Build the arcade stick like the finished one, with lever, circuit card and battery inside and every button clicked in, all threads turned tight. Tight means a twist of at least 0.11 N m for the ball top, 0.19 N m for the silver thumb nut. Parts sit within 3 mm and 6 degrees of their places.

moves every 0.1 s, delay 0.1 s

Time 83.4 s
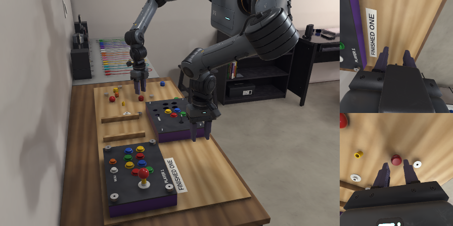C528 R456673626501600500557500582036e479555677 L525652480500600500597500526040e557545425

R500516499500500501481
R500509500
hold
hold
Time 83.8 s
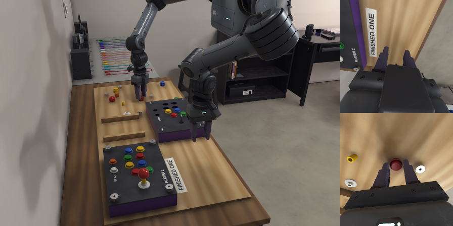C528 R456678626500600500557500582036e478557676 L525652480500600500597500526040e557545425

hold
hold
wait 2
R501498499500500500493
R507487493
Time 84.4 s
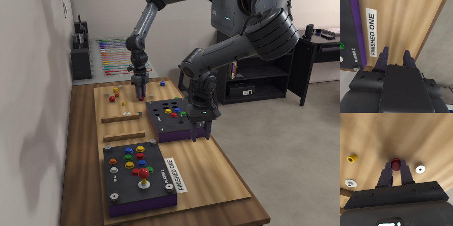C528 R457677625500600500557500582023e478557676 L525652480500600500597500526040e557545425

R515475484500500500504
R526472472
R536474463e490495488
R541477458e485499477
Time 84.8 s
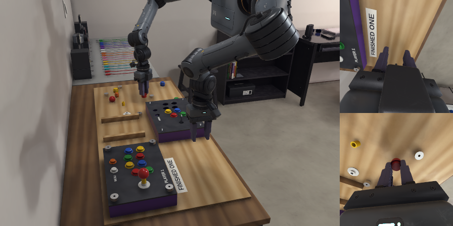C528 R465667616499600500557500582023e477554675 L525652481500600500597500526040e557545425

R542480457e483504471
R543487456e481509461
R544494455
R545498454
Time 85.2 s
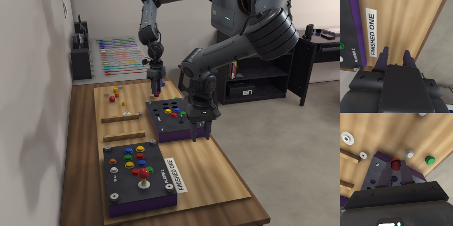C528 R487660595499600500557500582023e469558658 L525652481500600500597500526040e557545425

R543501456
R533506466
R521511479
R510508491
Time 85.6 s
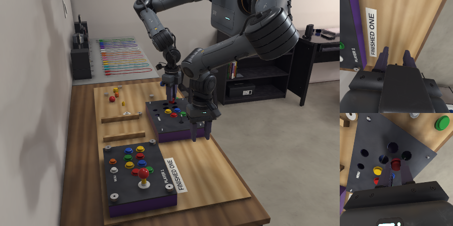C528 R501661580500600500557500582023e466566638 L525652480500600500597500526040e557545425

R503503497
hold
hold
R500502500
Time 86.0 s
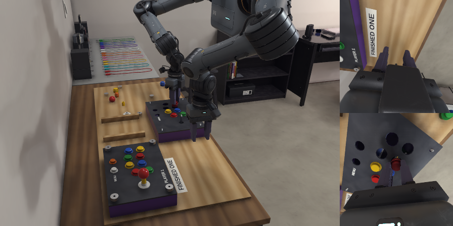C528 R502663579500600500557500582023e466567637 L525652480500600500597500526040e557545425

R500505500
R500509500
R500512500
R500515501e502505499
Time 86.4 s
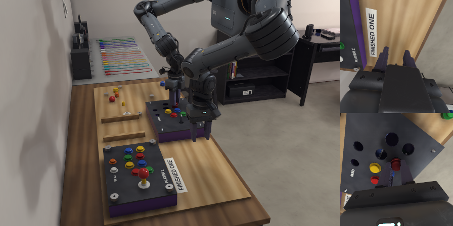C528 R502666579500600500557500582023e467569637 L525652480500600500597500526040e557545425

R500515500
R499511500
hold
hold
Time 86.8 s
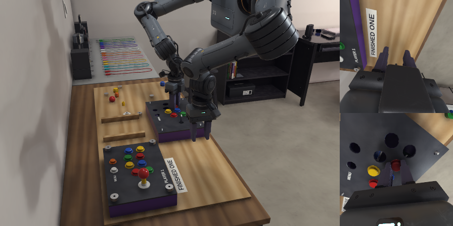C528 R502668579500600500557500582024e467569637 L525652481500600500597500526040e557545425

hold
R500505500
R500501500500500500510
R500500500500500500509
hold
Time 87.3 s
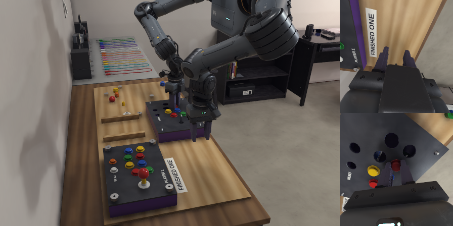C528 R502668579500600500557500582023e467570637 L525652480500600500597500526040e557546425

R500499500
R500497501
R500486501
R500476505
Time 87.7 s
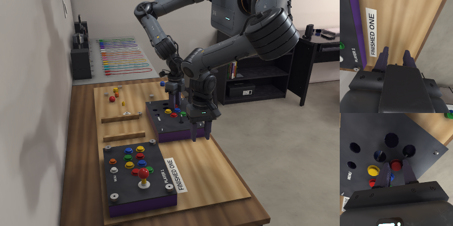C528 R502667579500600500557500582032e466568637 L525652480500600500597500526040e557545425

R501481522
R502493542
R503503554
R503509555e521492561
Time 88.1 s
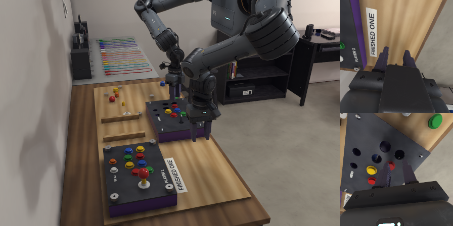C528 R503661592500600500557500582032e469564654 L525652481500600500597500526040e557545425

R504513555e527490562
R503515552500500500504
R503514541
R502512528
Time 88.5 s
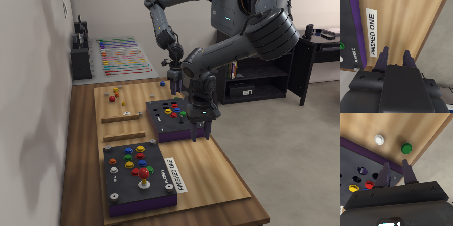C528 R504666615500600500557500582032e482560679 L525652481500600500597500526040e557545425

R500507514
hold
hold
hold
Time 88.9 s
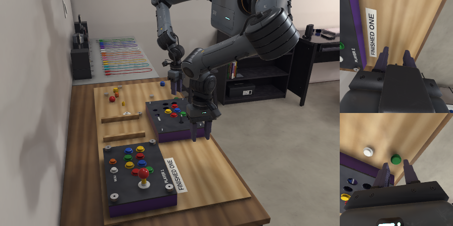C528 R504669620500600500557500582036e485559683 L525652480500600500597500526040e557545425

hold
hold
R500511500
R500520500
R501520500
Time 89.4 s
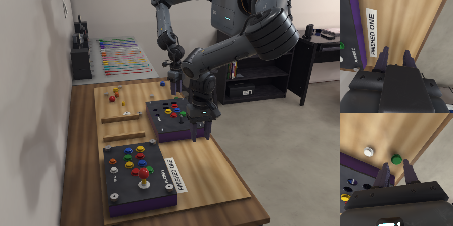C528 R504672620500600500557500582036e485562682 L525652481500600500597500526040e557545425

R500516500500500500481
R500509500
hold
hold
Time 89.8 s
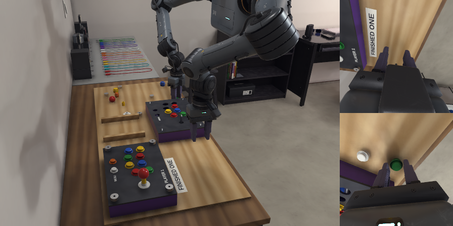C528 R504678620500600500557500582028e485564681 L525652480500600500597500526040e557545425

hold
hold
R500498499500500500493
R498483494500500500504
R495468485e487488491
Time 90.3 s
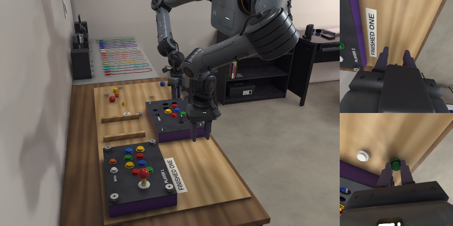C528 R505676620500600500557500582023e484563681 L525652480500600500597500526040e557545425

R490461470e474488474
R487462456e465491455
R484474445
R482487440
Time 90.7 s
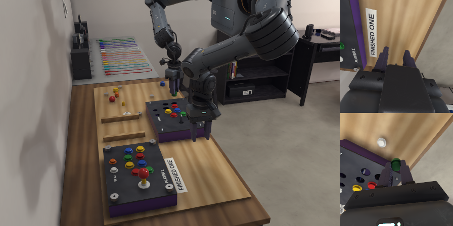C528 R500660605500600500557500582023e471559663 L525652480500600500597500526040e557545425

R482494438
R484499442
R489509460
R494517479
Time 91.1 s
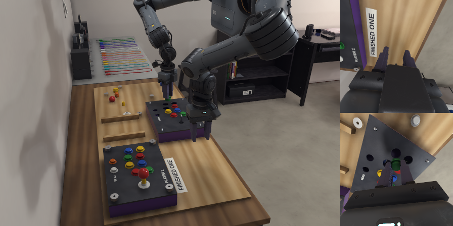C528 R492658579500600500557500582023e465562639 L525652480500600500597500526040e557545425

R498513494
hold
hold
hold
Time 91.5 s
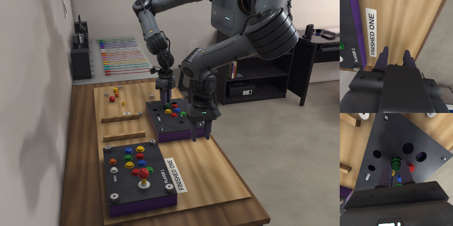C528 R491663576500600500557500582023e465564638 L525652480500600500597500526040e557545425

R500503500
R500505500
R500509501
R500513501e501504498
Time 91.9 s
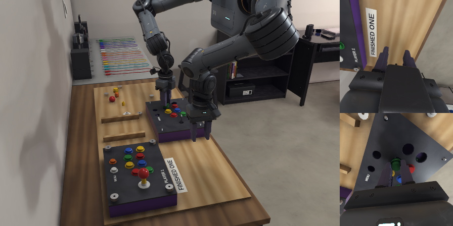C528 R492664576500600500557500582023e465566638 L525652480500600500597500526040e557545425

R500515500
R500515500
R500512500
hold
